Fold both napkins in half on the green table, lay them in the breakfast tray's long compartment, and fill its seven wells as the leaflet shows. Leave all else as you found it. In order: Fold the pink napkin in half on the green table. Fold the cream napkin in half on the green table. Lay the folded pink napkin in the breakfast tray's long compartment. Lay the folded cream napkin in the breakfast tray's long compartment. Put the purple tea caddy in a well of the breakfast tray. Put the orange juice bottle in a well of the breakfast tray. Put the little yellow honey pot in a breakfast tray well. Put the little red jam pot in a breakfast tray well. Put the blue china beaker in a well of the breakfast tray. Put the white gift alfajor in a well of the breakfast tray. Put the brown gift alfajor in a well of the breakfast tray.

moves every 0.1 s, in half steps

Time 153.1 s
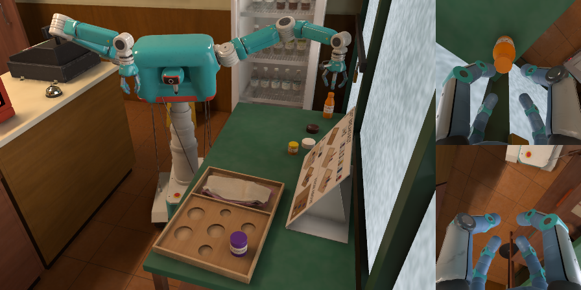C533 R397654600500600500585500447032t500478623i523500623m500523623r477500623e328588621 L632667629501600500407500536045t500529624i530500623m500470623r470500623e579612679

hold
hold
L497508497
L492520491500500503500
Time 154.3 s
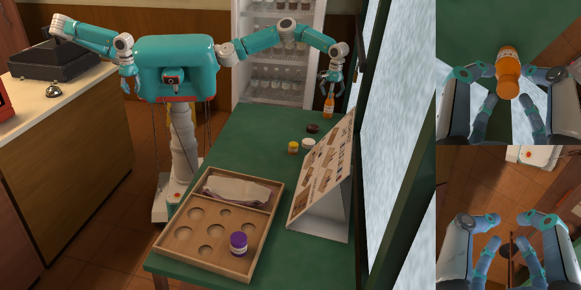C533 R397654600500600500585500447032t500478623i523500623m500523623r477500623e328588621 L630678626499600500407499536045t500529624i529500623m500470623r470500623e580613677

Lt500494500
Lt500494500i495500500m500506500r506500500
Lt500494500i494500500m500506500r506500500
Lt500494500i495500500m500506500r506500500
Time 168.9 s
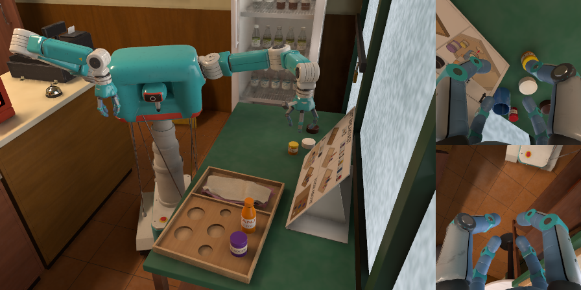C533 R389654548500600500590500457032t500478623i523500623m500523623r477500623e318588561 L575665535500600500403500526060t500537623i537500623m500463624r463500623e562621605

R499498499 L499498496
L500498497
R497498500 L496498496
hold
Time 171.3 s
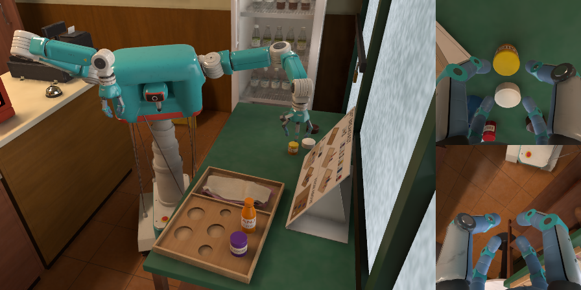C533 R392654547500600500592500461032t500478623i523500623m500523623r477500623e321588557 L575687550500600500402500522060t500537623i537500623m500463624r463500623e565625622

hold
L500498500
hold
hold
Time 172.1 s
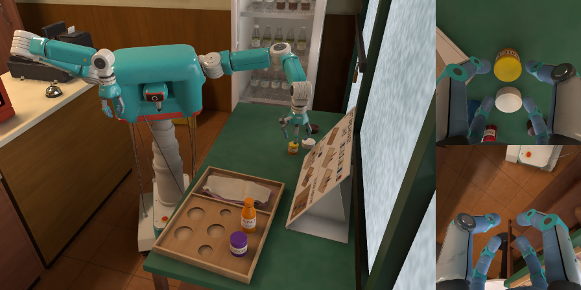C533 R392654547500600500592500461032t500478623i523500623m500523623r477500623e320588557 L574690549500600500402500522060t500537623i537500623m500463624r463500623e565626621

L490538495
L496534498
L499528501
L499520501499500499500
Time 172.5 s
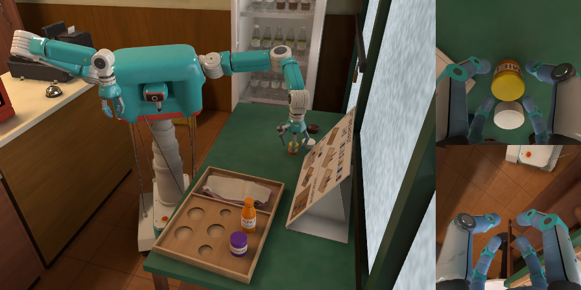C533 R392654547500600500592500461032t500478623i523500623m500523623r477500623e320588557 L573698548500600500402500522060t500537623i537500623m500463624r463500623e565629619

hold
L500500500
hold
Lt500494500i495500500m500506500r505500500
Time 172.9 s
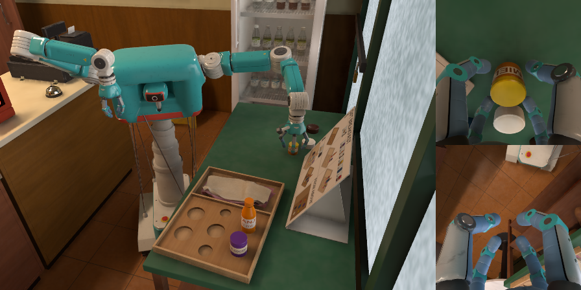C533 R392654547500600500592500461032t500478623i523500623m500523623r477500623e320588557 L572700548500600500402500522060t500537623i537500623m500463624r463500623e565630619

hold
Lt500494500i495500500m500506500r505500500
Lt500494500i495500500m500506500r505500500
Lt500494500i495500500m500506500r505500500
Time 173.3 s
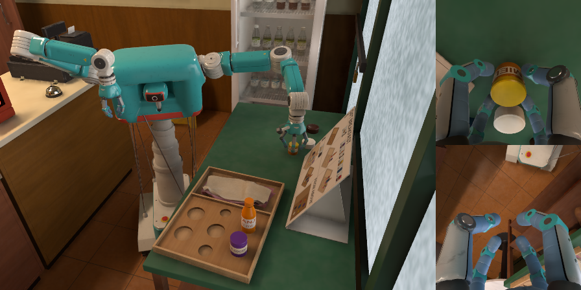C533 R392654547500600500592500461032t500478623i523500623m500523623r477500623e320588557 L572700548500600500402500522046t500529623i531500623m500470624r468500623e565630619

Lt500494500i495500500m500506500r505500500
Lt500494500i495500500m500506500r505500500
Lt500494500i495500500m500506500r505500500
Lt500500499i495500500m500501499r505500500
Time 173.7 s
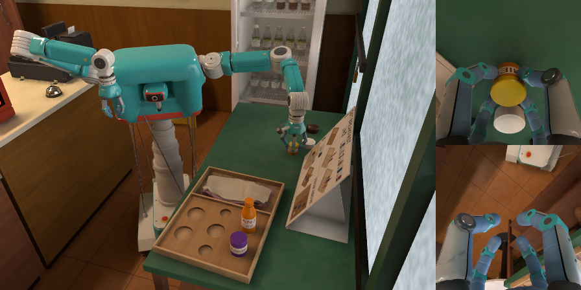C533 R392654547500600500592500461032t500478623i523500623m500523623r477500623e320588557 L572700548500600500402500522037t500524624i526500623m500474624r473500623e565630619

Li495500500r500500499
Lt500494498i496500498m500508497r504500498
Lt500488497i490500496m500515495r512500496
Lt500484494i484500492m500521491r519500492
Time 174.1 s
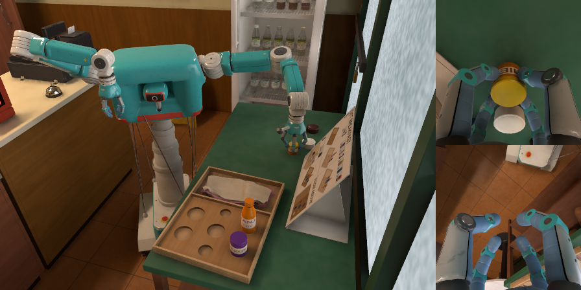C533 R392654547500600500592500461032t500478623i523500623m500523623r477500623e320588557 L573700548500600500402500522035t500523624i524500623m500475623r474500623e565630619

Lt500488495i487500494m500518493r516500494
Lt500488495
hold
hold
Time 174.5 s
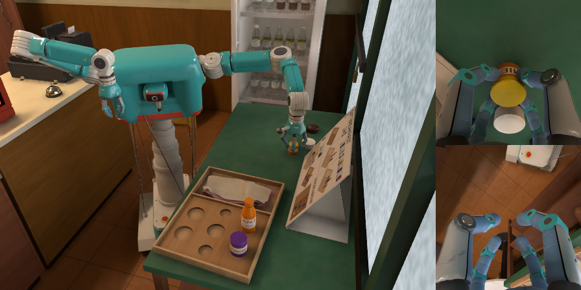C533 R392654547500600500592500461032t500478623i523500623m500523623r477500623e320588557 L573700548500600500402500522034t500523624i523500623m500475623r475500623e565630619

L499488501500502500500
L499478501500504500500
L494460500500508500500
L485450498501514501500
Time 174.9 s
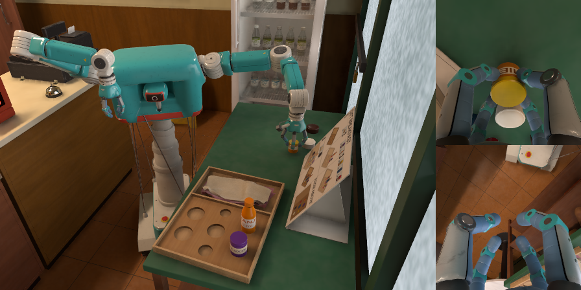C533 R392654547500600500592500461032t500478623i523500623m500523623r477500623e320588557 L572697548500600500403500524034t500523624i523500623m500475623r475500623e565628619

L465454488500522500500t500487494i485500494m499520492r517500493
L446466482500528500500t500485494i483500493m499521491r519500492
L432476478500532500500t500484493i482500492m499523490r521500491
L428480477500532500500m499523490e493494474
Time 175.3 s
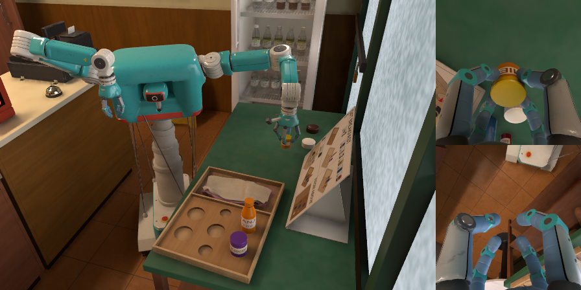C533 R392654547500600500592500461032t500478623i523500623m500523623r477500623e320588557 L562688544500600500410500543034t500522623i523500623m500475623r475500623e564627617

L428480477500532500500m499523490
L430480477501530501500m499523490r520500491
L439482480500526503500
L448484485499522501500
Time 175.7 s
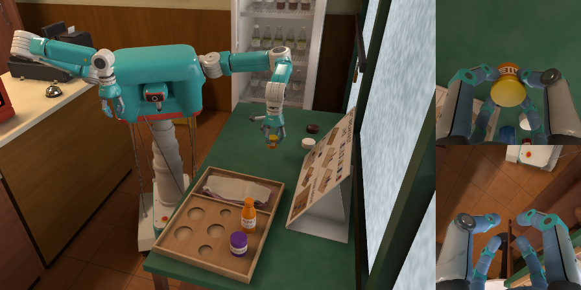C533 R392654547500600500592500461032t500478623i523500623m500523623r477500623e320588557 L547685539500600500422500562034t500522623i523500623m500475623r475500623e563627610

L465488491500516500500
L479492495500510500500
hold
L497496500
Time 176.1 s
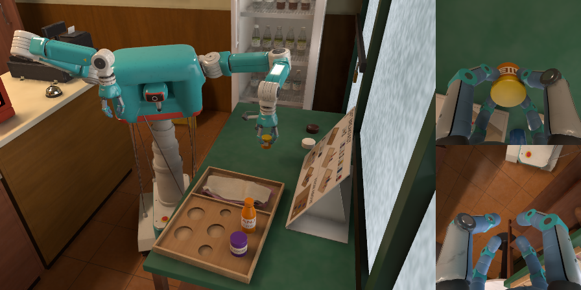C533 R392654547500600500592500461032t500478623i523500623m500523623r477500623e320588557 L542684537500600500427500569034t500522623i523500623m500475623r475500623e562627607

hold
hold
B503500497
B511500486
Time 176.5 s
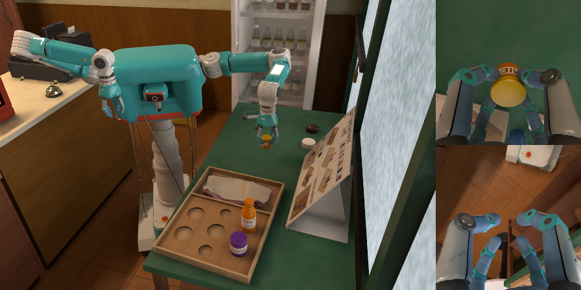C533 R392654547500600500592500461032t500478623i523500623m500523623r477500623e320588556 L541683537500600500427500568034t500522623i523500623m500475623r475500623e562627607

R501498499 Lm499522491 B522499470
R499500496 L497500494m499522491 B534498453
Lm499523491 B543497440
Lm499523490 B550496431
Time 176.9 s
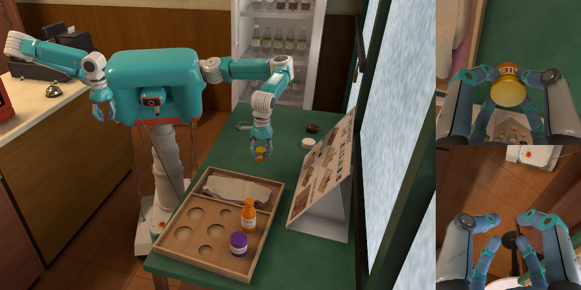C533 R384654537500600500587500450032t500478623i523500623m500523623r477500623e314589555 L531683510500600500435500576034t500522623i523500623m500475624r475500623e560627577

L499498499m499523490 B554494429
Lm499523490 B556492433
Lm499523490 B554490442
R499498501 Lm499523490 B548489458
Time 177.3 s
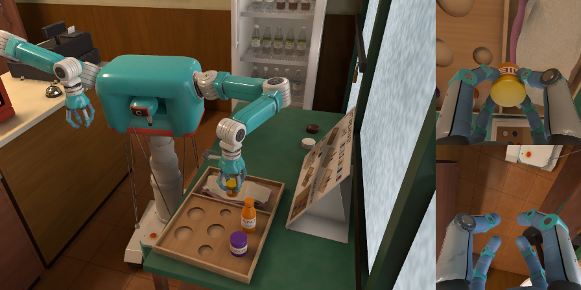C533 R365654524500600500572500431032t500478623i523500623m500523623r477500623e302589559 L501684461500600500456500590034t500522623i523500623m500475624r475500623e545627519

L503496503m499523490 B540488474
Lm499523490 B530486486
R503496503 L504494504m499523490 B518485500
L504494507m498523490
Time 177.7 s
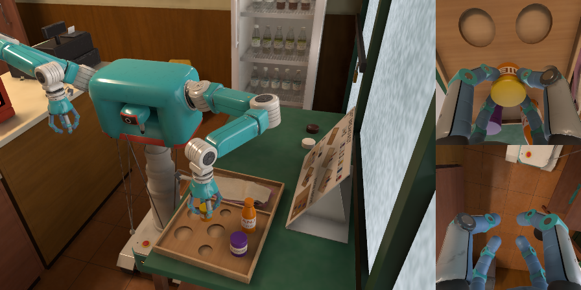C533 R355654516500600501564500423032t500478623i523500623m500523623r477500623e297589559 L483684439500600501467499594034t500522623i523500623m500475624r475500623e534627492

Lm498523490
Lm498523490
Lm498523490
Lm498523490
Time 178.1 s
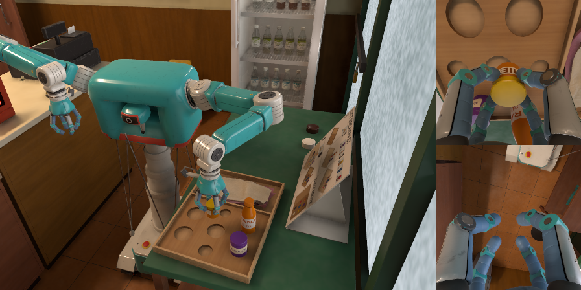C533 R357654515500600500567500425032t500478623i523500623m500523623r477500623e297588554 L489683443500600500463500593034t500522623i523500623m500475624r475500623e537627497

Lm498523490
L503496503m498523490
Lm498523490
Lm498523490
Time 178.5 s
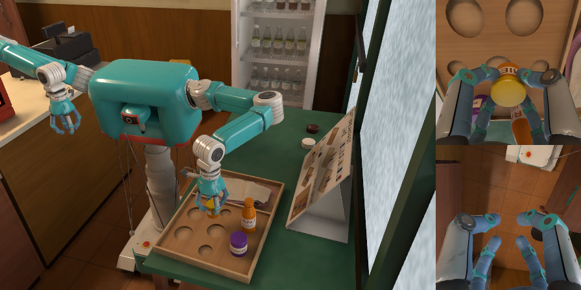C533 R357654515500600500567500425032t500478623i523500623m500523623r477500623e297588554 L489683443500600500463500593034t500522623i523500623m500475624r475500623e537627497

Lm498523490
L500496500m498523490 B500500500
L498498491m498523490
L494502478m498523490
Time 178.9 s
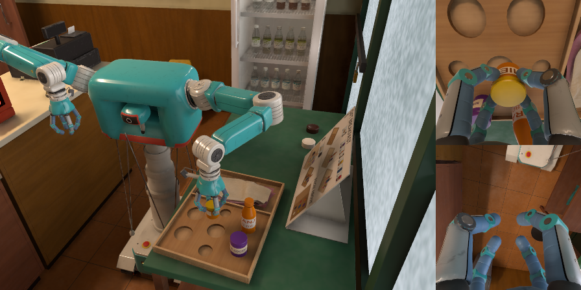C533 R357654515500600500567500425032t500478623i523500623m500523623r477500623e297588554 L488684442500600500463500593034t500522623i523500623m500475624r475500623e536627496

L494506460m498523490
L490510441m498523490
L487512426m498523490
L484516420m498523490
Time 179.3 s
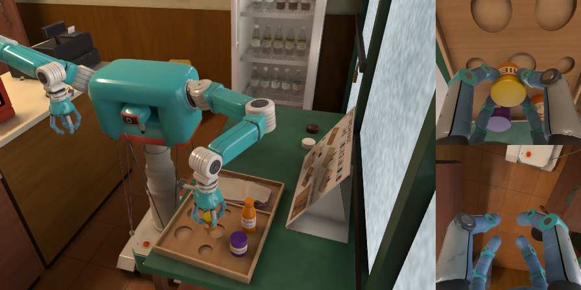C533 R357654515500600500567500425032t500478623i523500623m500523623r477500623e297588554 L486686429500600500463499593034t500522623i523500623m500475624r475500623e528631489

L485520430m498523490
L488522448m498523490
L496518471m498523490
L499514490m498523490
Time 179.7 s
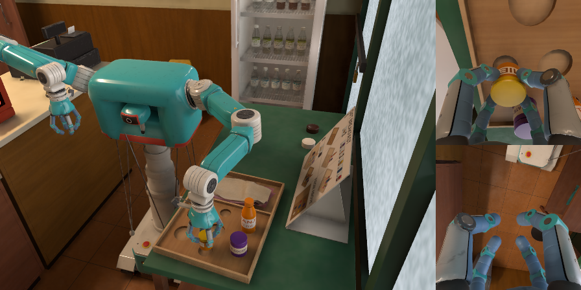C533 R357654515500600500567500425032t500478623i523500623m500523623r477500623e297588554 L484691417500600500463499593034t500522623i523500623m500475624r475500623e518635482

Lm498523490
R501498501 L500500503m498523490
Lm498523490
Lm498523490
